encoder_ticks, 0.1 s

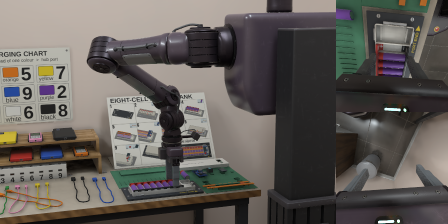R joints 29 5 13 87 -4 -116 54, 559 -332 174, 0 0 -100, 90 44 0, 110. L joints 86 56 -124 117 -56 -18 -124, 344 235 38, 0 0 -100, -100 0 0, 72. Torso joints 800. Base. Camera -1245 680 576, 95 -26 -18, -27 -96 -1
2376,2103,2196,3034,2000,733,2666,110,3029,2681,635,3380,1406,1840,643,72,800,0,0,2048

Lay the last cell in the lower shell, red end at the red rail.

2376,2103,2196,3034,2000,733,2666,110,3036,2677,642,3381,1395,1847,651,72,800,0,0,2048
